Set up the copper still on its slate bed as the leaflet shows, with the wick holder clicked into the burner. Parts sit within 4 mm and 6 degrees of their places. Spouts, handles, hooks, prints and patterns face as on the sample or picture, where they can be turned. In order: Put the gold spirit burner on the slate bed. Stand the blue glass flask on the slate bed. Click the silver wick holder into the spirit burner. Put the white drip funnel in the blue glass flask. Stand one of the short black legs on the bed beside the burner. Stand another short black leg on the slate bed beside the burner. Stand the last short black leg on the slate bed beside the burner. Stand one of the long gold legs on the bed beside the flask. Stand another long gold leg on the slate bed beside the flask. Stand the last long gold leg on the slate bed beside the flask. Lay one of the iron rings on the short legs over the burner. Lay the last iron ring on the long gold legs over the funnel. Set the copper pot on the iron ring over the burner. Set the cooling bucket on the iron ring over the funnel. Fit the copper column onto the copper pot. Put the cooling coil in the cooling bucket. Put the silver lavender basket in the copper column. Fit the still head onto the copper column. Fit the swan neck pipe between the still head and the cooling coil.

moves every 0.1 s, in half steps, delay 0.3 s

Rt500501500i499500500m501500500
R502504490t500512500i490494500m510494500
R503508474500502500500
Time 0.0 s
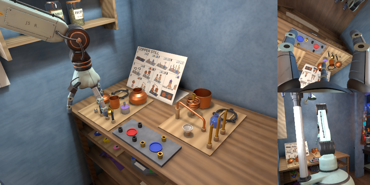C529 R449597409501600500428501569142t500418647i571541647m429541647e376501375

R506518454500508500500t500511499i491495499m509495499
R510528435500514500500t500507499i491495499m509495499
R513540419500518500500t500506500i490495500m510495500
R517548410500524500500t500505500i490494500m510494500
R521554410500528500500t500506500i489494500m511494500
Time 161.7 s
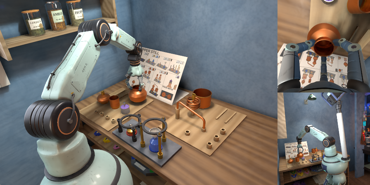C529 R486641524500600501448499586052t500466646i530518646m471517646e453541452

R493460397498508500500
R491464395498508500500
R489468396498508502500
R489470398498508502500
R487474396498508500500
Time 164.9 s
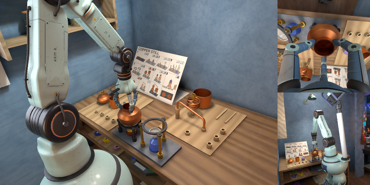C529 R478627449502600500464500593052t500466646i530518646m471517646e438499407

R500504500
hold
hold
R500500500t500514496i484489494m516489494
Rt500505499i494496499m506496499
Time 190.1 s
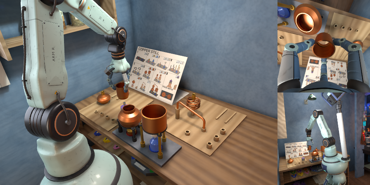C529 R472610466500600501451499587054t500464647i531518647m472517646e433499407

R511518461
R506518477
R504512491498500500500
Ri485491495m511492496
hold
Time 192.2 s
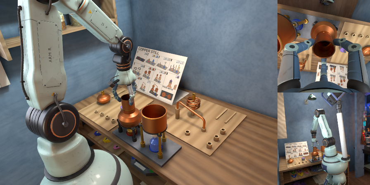C529 R479617449501600499456501590054t500464647i531518647m471517646e434497402

Rt500506498i493495498m506496498
R500500500t500501500i499500500m501500500
Rt500498500i502501500m498501500
Rt500496500i504502500m496502500
Rt500495500i505503500m494503500
Rt500496500m494503500
Rt500498500i502501500m496502500
hold
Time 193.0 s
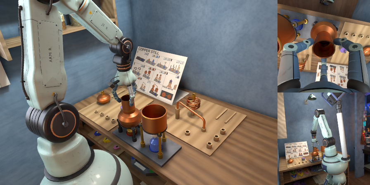C529 R479618449501600500456501590061t500460647i534519647m468518646e434497402

hold
hold
R500484500
R500468500
R500462500
R500468500
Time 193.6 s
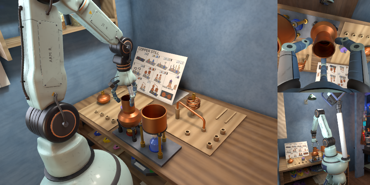C529 R478617449501600499456501590068t500458647i537521647m464521646e434497402

R500480500
R500494500
hold
hold
R514492503t500506500i495497500m505497501
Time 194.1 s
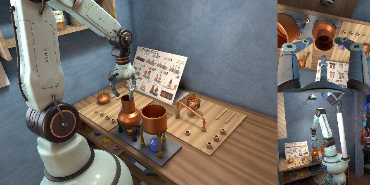C529 R478610449501600500456501590068t500458647i537521647m464521646e431496398

R530482504500502500500t500512500i489494500m510494501
R555484508500506500500t500513500m510494500
R579490513500510500500t500512500i489494500m511494500
R595502516500512500500t500506498i493496498m508496497
R604512521500514500500t500520492i476486488m525486488
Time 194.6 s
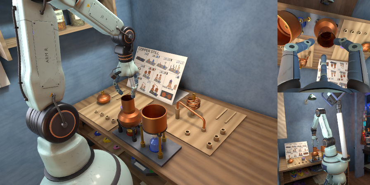C529 R483607450501600500457501590054t500466647i531518647m470517647e432496398

R598530529500516500500t500507498i493496497m508496497
R593544536500520498500t500516493i481489490m519489490
R594544542500520498500t500491504i510506506m489506506
R595538544500520498500
R597532545500520498500
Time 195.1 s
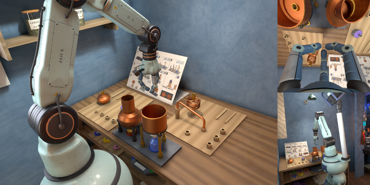C529 R509611455500600499469501595012t500484643i512507641m489507641e449502409

R597526545502520498500t500495502
R599522545502520498500
R599520545500518498500
R595520544500516498500
R590522541502514498500
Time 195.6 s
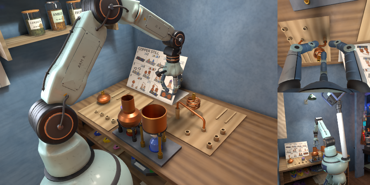C529 R535619467500600499488501599032t500475646i521512646m479512646e470517421

R577524535502510498500
R560526528
R537526517500502498500
R521522510
R507512503
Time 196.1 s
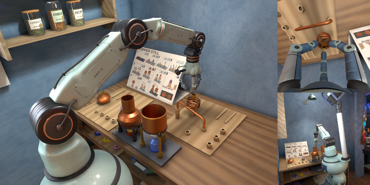C529 R558625478500600499501501600033t500475647i521512646m479512646e489540428

R502502500502500500500
hold
R500500500
hold
hold
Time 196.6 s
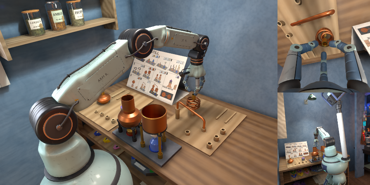C529 R562629479500600500501500600033t500475647i521512646m479512646e494549430

hold
R499514504500500498500
R499530508503498496500
R497536506
R498532502500500498500
R498520500
